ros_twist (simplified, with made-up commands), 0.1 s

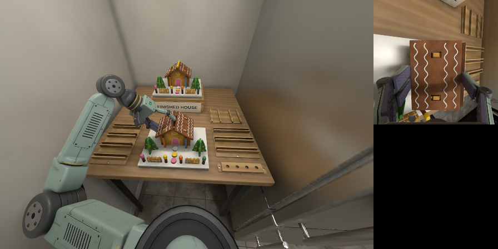R 653 100 126, 19 -57 -80, -4 -82 57, 91. Base. Head 0 43. Camera 239 0 503, 73 0 -68, 0 -100 0

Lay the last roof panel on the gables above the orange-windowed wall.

twist: {linear: {x: -0.005, y: -0.005, z: -0.010}, angular: {x: 0.00, y: 0.00, z: 0.00}}
gripper: {position: 0.089}
cmd_vel: {linear: {x: 0.000, y: 0.000}, angular: {z: 0.00}}
head: {pan: 0.00, tilt: 0.00}
